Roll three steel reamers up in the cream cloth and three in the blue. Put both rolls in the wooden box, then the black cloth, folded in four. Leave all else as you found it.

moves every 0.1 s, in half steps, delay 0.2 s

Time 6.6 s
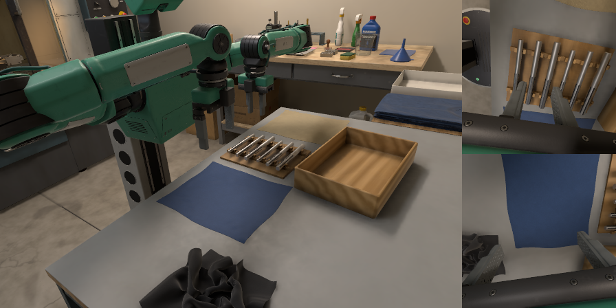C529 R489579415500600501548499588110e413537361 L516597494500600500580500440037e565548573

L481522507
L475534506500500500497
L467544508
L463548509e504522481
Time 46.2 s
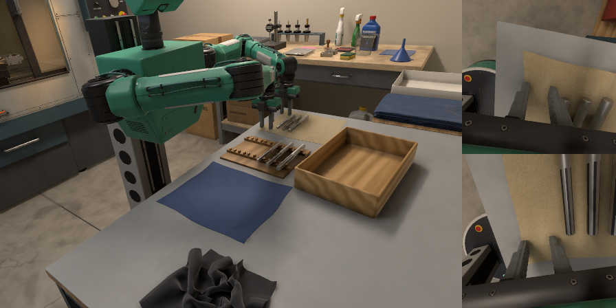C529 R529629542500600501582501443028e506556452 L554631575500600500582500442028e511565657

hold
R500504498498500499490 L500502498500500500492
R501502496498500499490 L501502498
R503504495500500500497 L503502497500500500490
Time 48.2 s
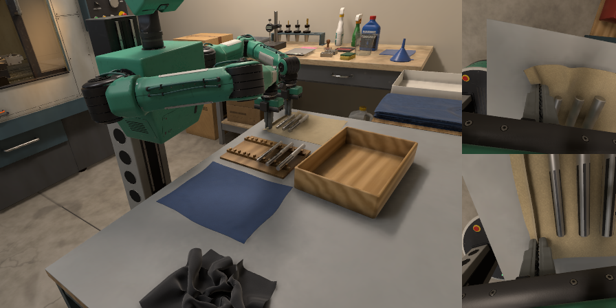C529 R532629540499600500582500443003e506556452 L557631574500600500582500442002e514565655

R503488493 L501488498
R503486493 L501484498
R503486493 L501484498
R504486493 L503486497
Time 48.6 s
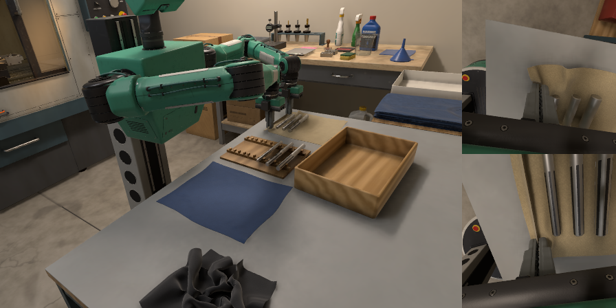C529 R533627539500600500582500443003e506555451 L558628573500600500582500442002e514565655

R506488492 L505488495
R506490490 L507488494
R508490490 L508488492
R508488492 L508488492
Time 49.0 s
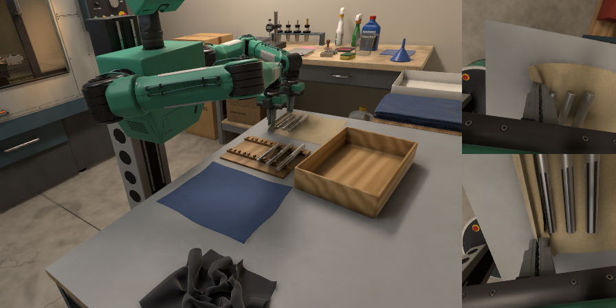C529 R535625537500600500582500443003e505554450 L560626572500600500582500442002e516565654

R508490492 L510490491
R508492490 L510492491
R510492489 L510492491
R510494489 L512494491
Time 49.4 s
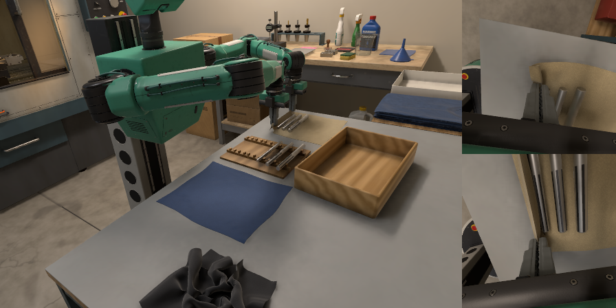C529 R537623536500600500582500443003e505553449 L562625571500600500582500442002e518565653

R512496489 L512496489
R511498487 L512496489
R511498487 L514496489
R512498489 L514498489
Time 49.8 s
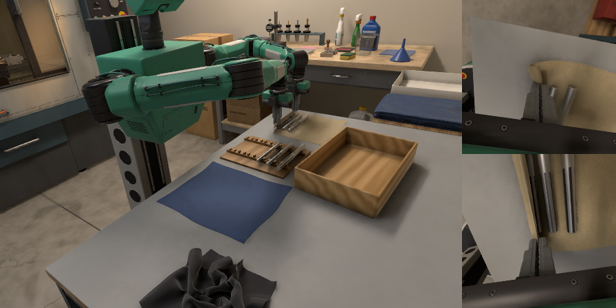C529 R540623534500600500582500443003e505553448 L565624568500600500582500442002e522565651

R512498489 L512498491
R511496487 L512496491
R511496487 L512496489
R512498489 L512498489
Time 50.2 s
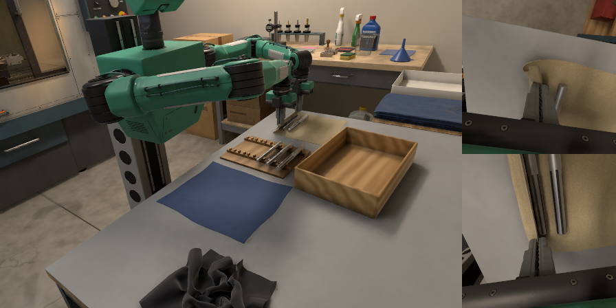C529 R544622531500600500582500443003e505553447 L568624566500600500582500442002e525566648

R512500489 L512498491
R510500489 L512498491
R510498489 L510498491
R508498490 L510498491
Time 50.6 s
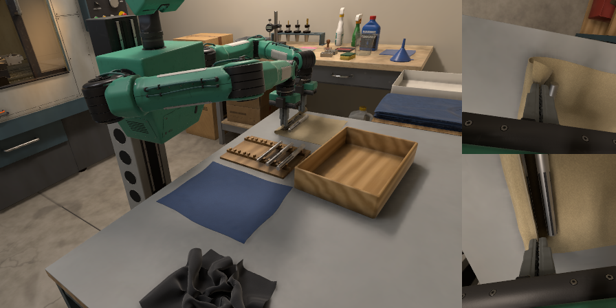C529 R547623529500600500582500443003e505554446 L571624564500600500582500442002e528566646

R508500490 L510498491
R510500489 L510500491
R510500489 L510500491
R508500490 L510500491
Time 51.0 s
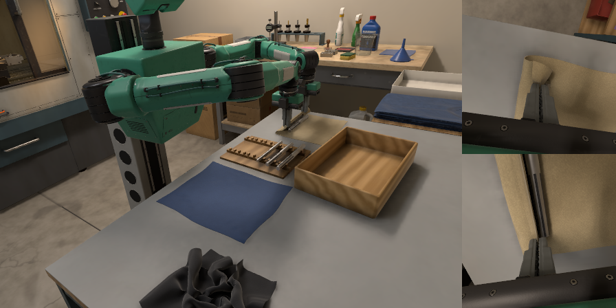C529 R549623527500600500582500443003e505554445 L574624562500600500582500442002e530566644

R508500490 L508498492
R510500489 L508498492
R508500492 L509498494
R506498492 L509500494
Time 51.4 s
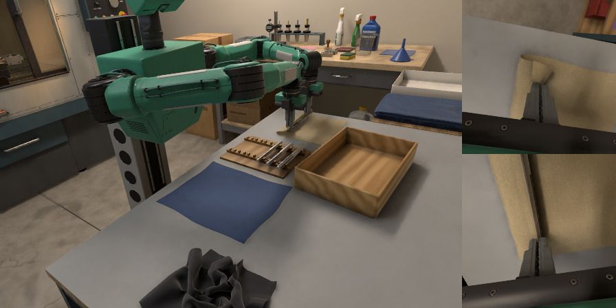C529 R552623525500600500582500443003e505555445 L576624560500600500582500442002e532566642

R503498495
R501498496 L501498498
hold
hold
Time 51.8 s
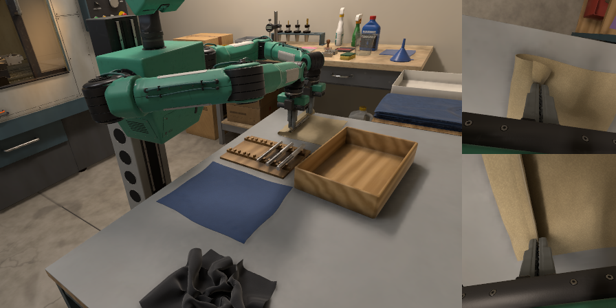C529 R553623525500600500582500443003e505555445 L578625559500600500582500442002e534567641

hold
L498498500500500500500
L498498499
R498500499 L498500499
R500500498500500498500 L500500498
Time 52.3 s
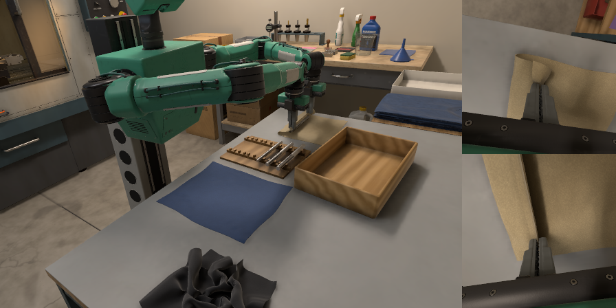C529 R553623524500600500582500443003e505555445 L578625559500600500582500442002e534567641

R500500498 L500502498
R499500496500500500507 L500502498500498498510
R498500499500500500500 L498500499500498498507
L498498499500500500500
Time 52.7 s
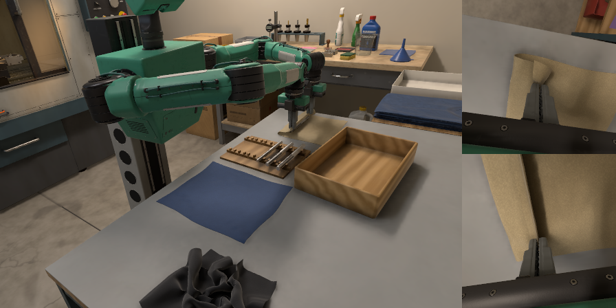C529 R554624524500600500582500443003e505555445 L578626559500600500582500443010e534567641

hold
R498498499
hold
R498498499500500500510 L498498499500500500510
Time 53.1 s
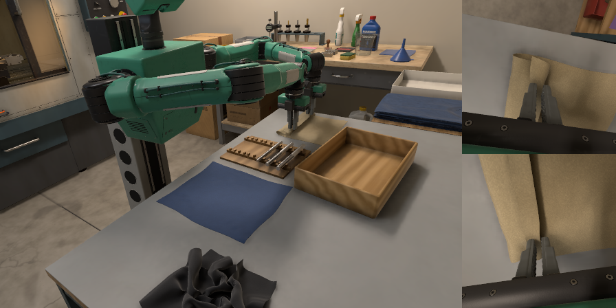C529 R554624524500600500582500443009e505555445 L578626559500600500582500443008e534567641

hold
hold
hold
R498494500500500500503 L498492500500500500504
R498488499 L498486500
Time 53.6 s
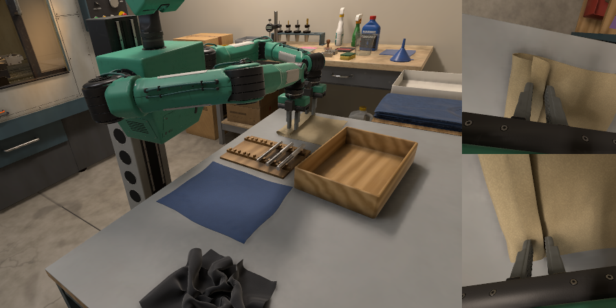C529 R554624524500600500582500443019e505555445 L578626559500600500582500443018e534567641

R498480499 L498480499
R498474499 L498476499
R498476499 L498474499
R498480499 L498478499
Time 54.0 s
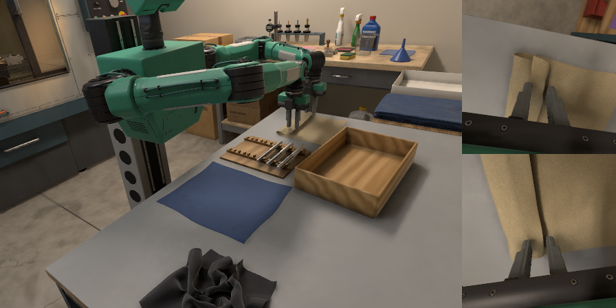C529 R554621524500600500582500443022e505553445 L578622559499600500582500443022e534566641

R498488500 L498486499
R498494500
hold
hold
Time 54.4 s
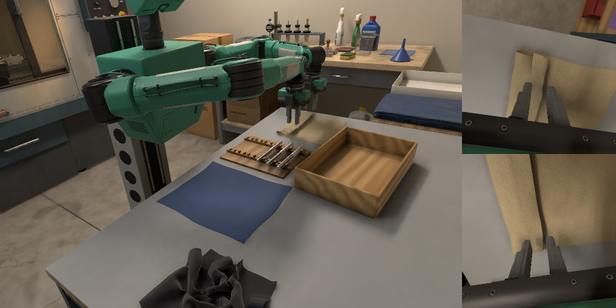C529 R554618524500600500582500443022e505552445 L578619559500600500582500443022e534566641

R499492496 L500494498
R501488496 L501488498
R504480493 L505478495
R510474489e500498502 L510472491e512490489
R521474483e498492500 L521474483
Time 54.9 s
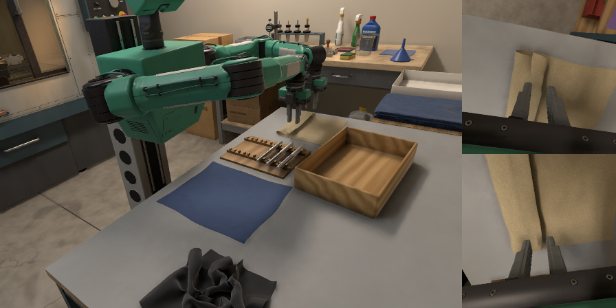C529 R554617524500600500582500443022e505551444 L579618558500600500582500443022e535566640

R527478477e498494500 L529478477
R536484471 L537486473
R542492468 L542490468
R546494467 L545494465
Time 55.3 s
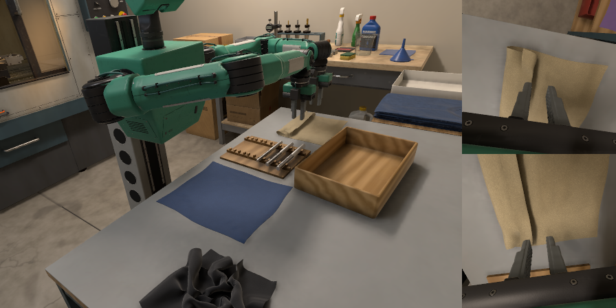C529 R561612519500600500582500443022e504550444 L586613554499600500582500443022e540564635

R546496467500500498503 L546494467500500498503
R544496467 L546494467
R543494465 L544494467
R540494468 L538496470
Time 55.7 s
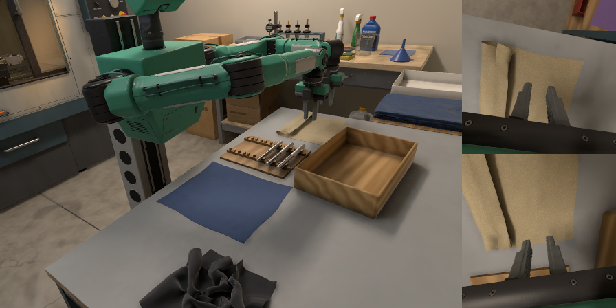C529 R570611512500600500582500443025e505551445 L595612547500600500582500443025e547564626

R535496473 L535496473e524494461
R523496482 L524496480
R512496489 L514496489
R503498493
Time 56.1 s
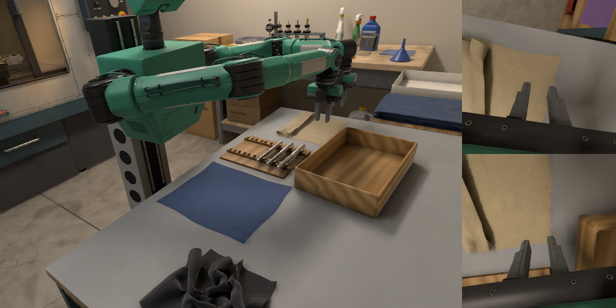C529 R579611506500600500582500443025e505552448 L604612541500600500582500443025e552563619

R500498498
L498496499
hold
hold
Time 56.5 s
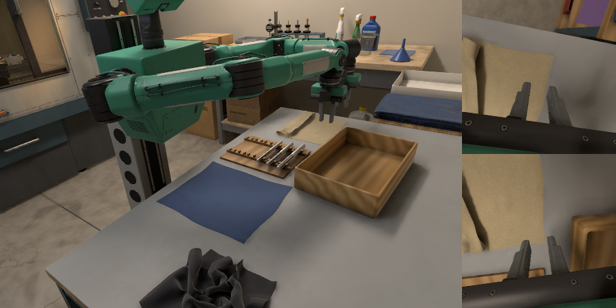C529 R580611505501600500582500443025e505552448 L605612540500600500582500443025e553563618

hold
R496502499 L496502501
R494506499 L496508501
R492516502 L498516499
R493526504 L498524499
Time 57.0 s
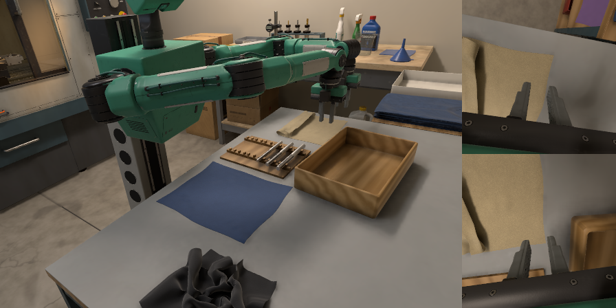C529 R580611505501600500582499443025e505553448 L605613541500600500582500443025e553564618

R491532504 L498530500
R489534505 L498534500
R491532504 L496534501
R492532502 L496530499
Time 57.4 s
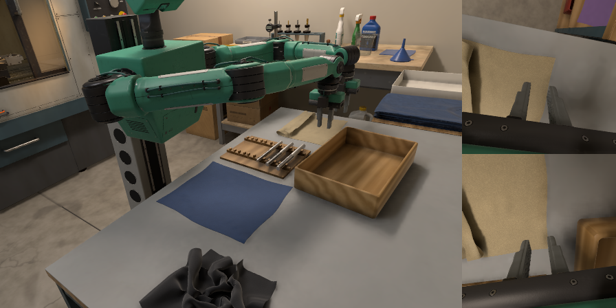C529 R579618506501600500582499443025e506556447 L605620541500600500582500443025e552566618

R492530502 L498528499
R494524501 L498524499
R496520501 L498520500
R498516499 L498516500
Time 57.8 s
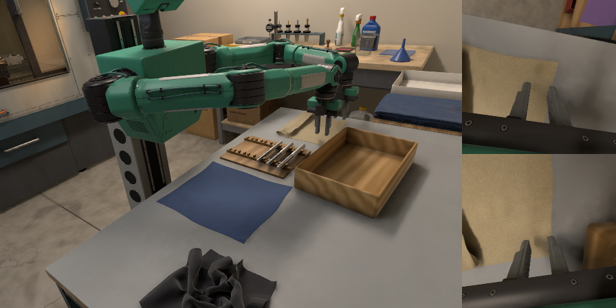C529 R578626507501600500582499443025e506559447 L605627540500600500582500443025e552568618

R498512499 L498510500
R498506499 L498504499
hold
hold
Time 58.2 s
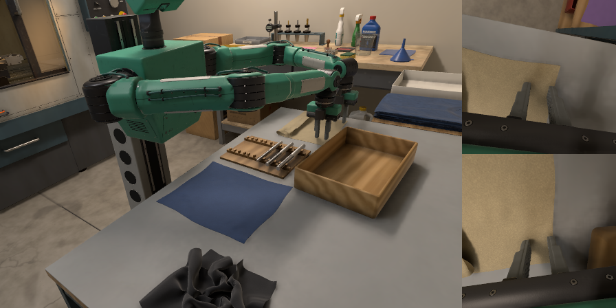C529 R578628507501600500582500442025e506561447 L605629541500600500582500443025e552569618

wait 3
R498500499 L498500499
R498502499 L498504500
R496504501 L498504500
R496504501 L498504500
R498504499 L498504499
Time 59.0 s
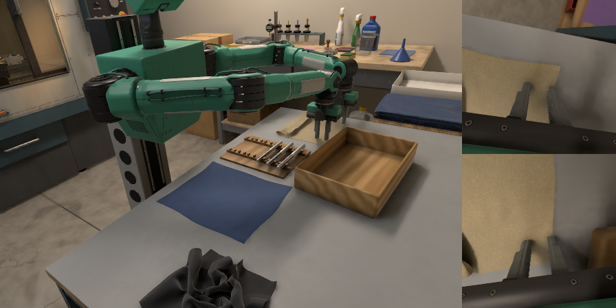C529 R578629507501600500582499442025e506562447 L605630541500600500582500443025e552570618

R498504499500500500494 L496504499500500500494
R494506501 L494504501
R492506502500500500492 L494506501500500500490
R492506502 L493506504
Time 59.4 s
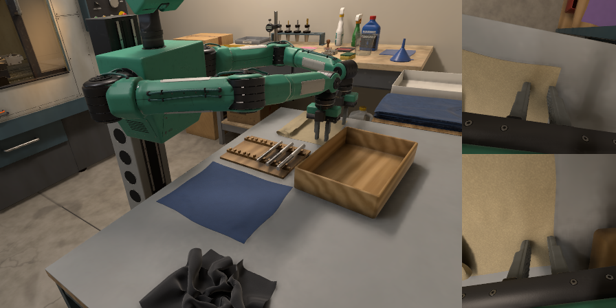C529 R578629507501600500582499442019e506562447 L604631541500600499582500443019e552570618

R492506502500500500496 L493504504500500500493
R491506504 L493506504500500500493
R493504504500500502495 L493506504
R493504504 L491504506502500501495
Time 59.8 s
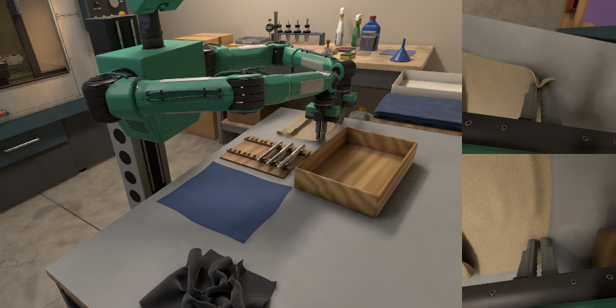C529 R577629508501600500582499442007e506562447 L604631541501600499582499443005e552570619

R492504502
hold
L496506501500500500500
hold
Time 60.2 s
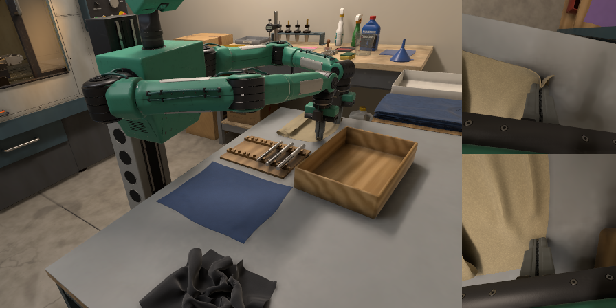C529 R576629508501600500582500442002e506562447 L603631542500600500582500443002e551570620

L497504503
hold
L496504501
hold
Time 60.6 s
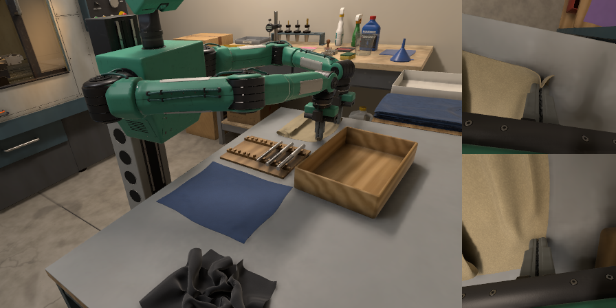C529 R576629508501600500582500442002e506562447 L603631542500600499582499443002e551570620

hold
R494502501 L496502501
R494498501 L496498501
R494492501 L497492503
R494484501 L495484503
R492476502 L492474502
R492472502 L492472502
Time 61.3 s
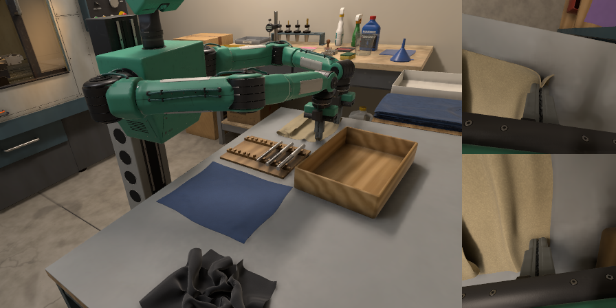C529 R576629509500600500582500443002e506561447 L602630542500600500582500443002e551570621

R494474501 L494474501
R495480503 L494478501
R495486503 L494484501
R496490501 L496490501
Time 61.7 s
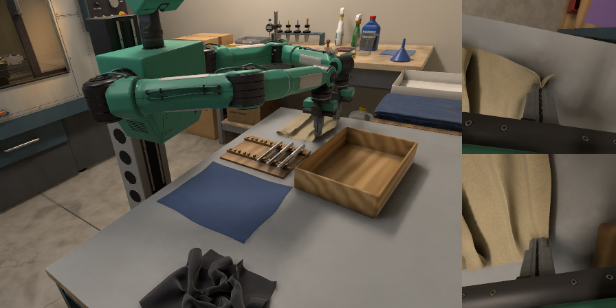C529 R575623510500600500582500443002e506558446 L601625543500600500582500443002e550568621

L498494499
R498496499 L498496499
hold
hold
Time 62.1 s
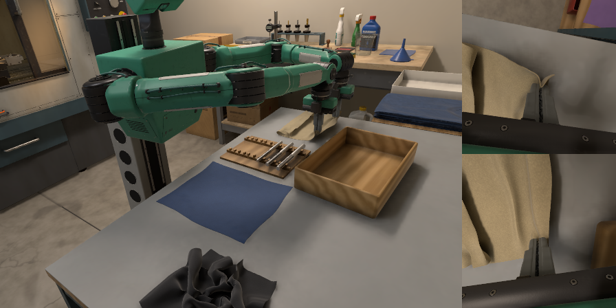C529 R575622510500600500582500443002e506558446 L601624543500600500582500443002e550568621

R494496501 L496494501
R492492502 L493490504
R489484505 L487482507
R483476508 L483476508
R480472511 L480470511
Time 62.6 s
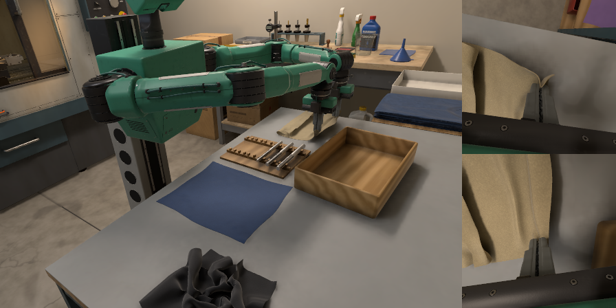C529 R574621510500600500582500443002e505557446 L600622543500600500582500443002e550568623

R478470513 L477466514
R477470514 L473466517
R473472517 L471470517
R469474518 L468472520
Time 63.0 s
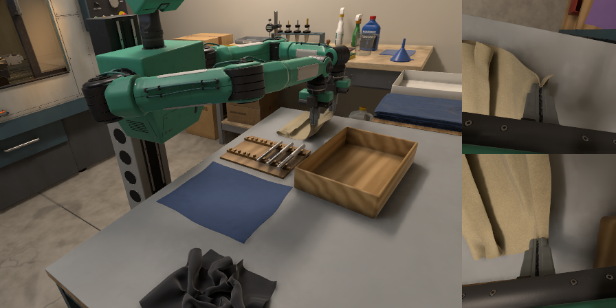C529 R569615513500600500582500443002e505553445 L596616547500600500582500443002e547566626

R468474520 L466472522
R466476522 L465472525
R464480523500500500500 L462476523
R462484523 L459482526
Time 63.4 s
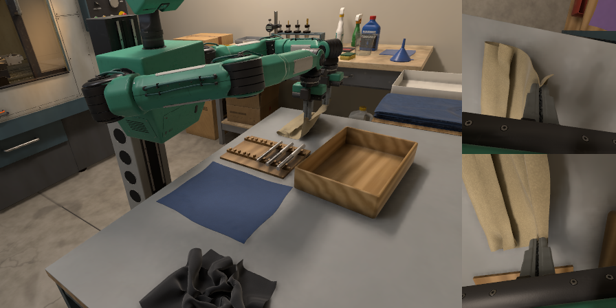C529 R564610517500600500582500443002e504549444 L590611551500600500582500443002e542565632

R462486523 L459486526
R461490526 L457488527
R459492526 L457492527
R461498526 L457498529
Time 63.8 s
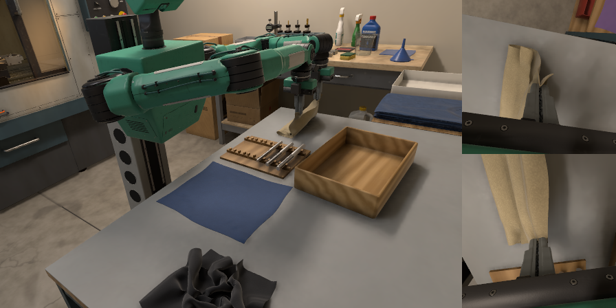C529 R556607522500600500582500442002e504546444 L582607557500600500582500443002e536564639

R461502526 L457504529
R463508525 L459510526
R462514523 L459514526
R464518523 L462516523
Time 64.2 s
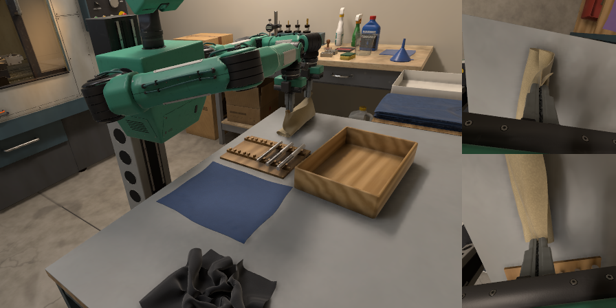C529 R548607528500600500582500443002e504546446 L573608563500600500582500443002e529564645

R466520520 L464520523
R469520518 L466522522
R471522517 L470524520
R473524517 L473526517
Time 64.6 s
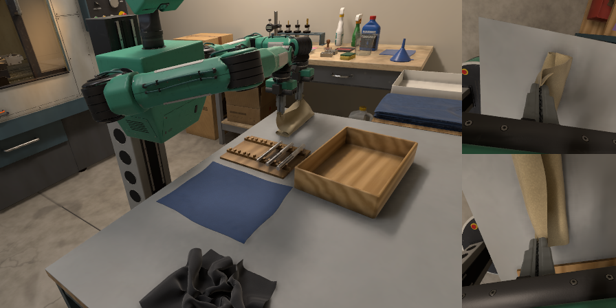C529 R541612533500600500582500443002e504547447 L565612568500600499582500443002e521564651

R477526514 L477526514
R478526513 L478526513
R480524511 L478526513
R483524508 L482524510e484504510
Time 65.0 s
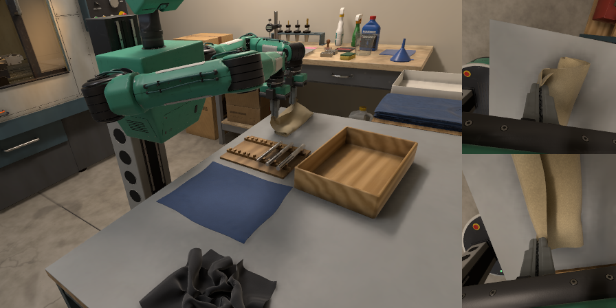C529 R536618537500600500582500443002e505550449 L559619572500600500582500443002e516564654

R485524508 L486522510e489506507
R487522507 L489522507e493504504
R489520505 L489522505e495500503
R489518505 L489520505e497498503
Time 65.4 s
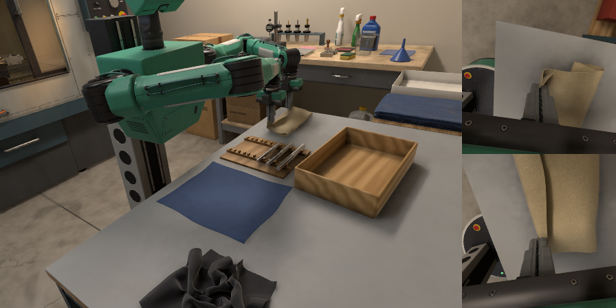C529 R533623539500600500582500442002e505553450 L557624574500600499582500443002e512564656

R491514504 L491516504e495498503
R492510502 L493510504e498500500
R496506501 L494506501e500502500
Le502502501
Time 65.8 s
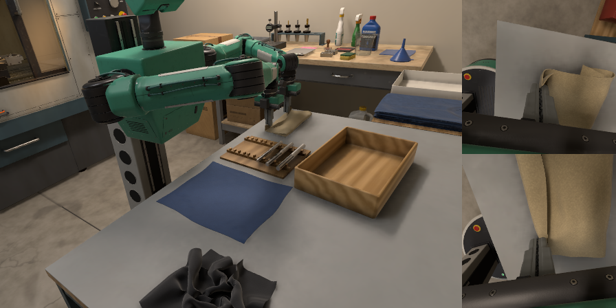C529 R532627540500600500582500442002e506554451 L555628575500600499582500443002e511564657

R498504499
hold
hold
hold
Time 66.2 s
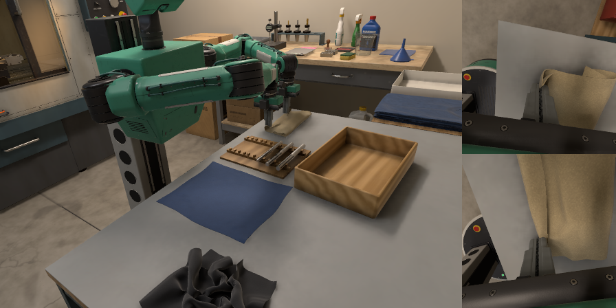C529 R532627540500600500582500443002e506554451 L555629575500600499582500443002e511564657

hold
hold
hold
hold
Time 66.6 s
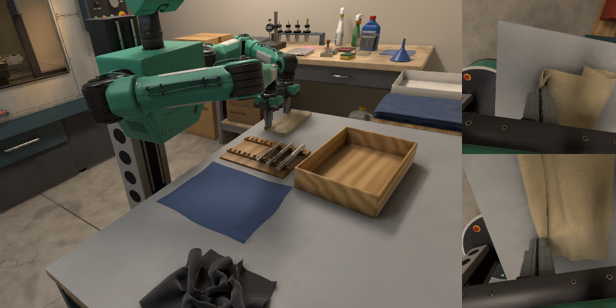C529 R532627540500600500582500443002e506554451 L555629575500600499582500443002e511564657

hold
hold
hold
hold
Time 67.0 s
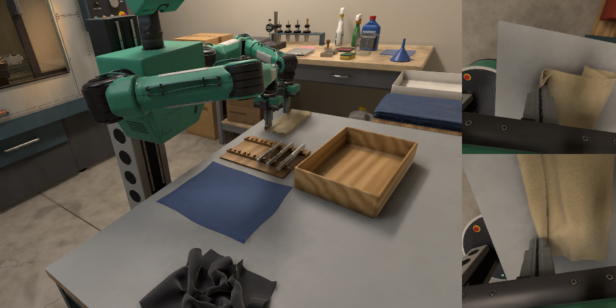C529 R532627540500600500582500443002e506554451 L555629575500600499582500443002e511564657

hold
hold
R498500499500500500510 L500498500502500500510
hold
